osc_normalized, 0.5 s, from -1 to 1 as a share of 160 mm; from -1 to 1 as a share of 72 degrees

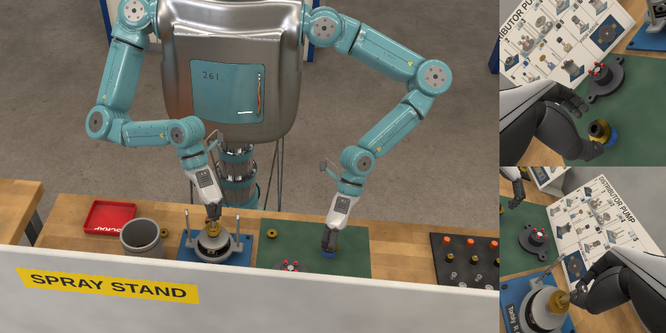R 430 3 173, 0 0 -100, 86 51 0, 0, tips 15 38 124, 16 59 125, 7 45 63. L 391 314 74, 0 0 -100, -97 25 0, 52, tips 15 -13 125, 24 -80 126, 6 -80 125. Base. Camera 1252 190 1190, -70 -8 -71, -12 99 1

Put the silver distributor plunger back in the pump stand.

[0.004, 0.002, -0.009, -0.001, 0.003, -0.007, 1.00, 0.000, 0.000, 0.000, 0.000, 0.000, 0.000, 0.000, 0.000, 0.000, 0.000, 0.000, 0.000, 0.000, 0.000, 0.000, -0.08, 0.000, 0.000, 0.000, 0.000, 0.000, 0.000, 0.000, 0.000, 0.000, 0.000, 0.000, 0.000]
